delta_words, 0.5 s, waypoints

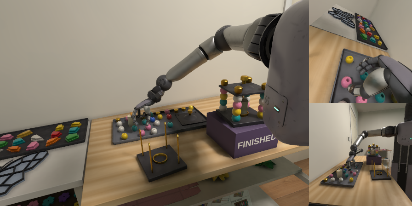R -88 359 702, -9 94 -33, -97 0 25, 35, tips 13 16 104, 20 63 105, 5 63 105, -8 34 56. Base. Camera 1239, -3 36 93, 100 9 0

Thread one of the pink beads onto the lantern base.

R left 2 down 34 near 10 tipaway 0 open 1t500500500i501500500m500500500r501500500 B500500500
